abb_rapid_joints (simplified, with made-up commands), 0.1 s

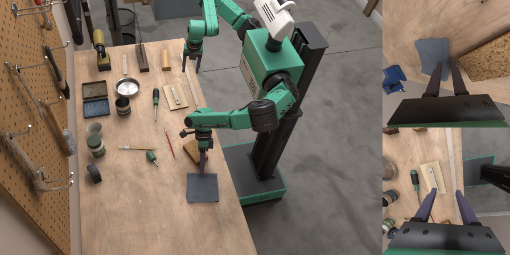R joints 121 57 -96 137 112 -91 4, 359 -130 1052, 7 -2 -100, -97 25 -7, 50. L joints -50 138 30 109 -96 75 44, 406 304 912, 11 52 -85, -18 -83 -53, 22. Torso joints 758. Camera 648 963 2134, -16 -57 -80, -97 23 3
T_ROB_R: MoveAbsJ [120.7,56.7,-96.1,137.1,111.7,-91.4,3.9], v10, fine, tool0;
T_ROB_R: g_MoveTo 49.7;
T_ROB_L: MoveAbsJ [-50.0,137.7,29.6,108.7,-96.3,74.5,43.7], v10, fine, tool0;
T_ROB_L: g_MoveTo 21.8;
Set_torso [757.6];

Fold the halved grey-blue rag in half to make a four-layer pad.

T_ROB_R: MoveAbsJ [120.8,56.7,-96.1,137.2,111.7,-91.4,4.0], v10, fine, tool0;
T_ROB_L: MoveAbsJ [-48.1,137.7,31.6,110.2,-94.5,77.4,43.7], v150, fine, tool0;
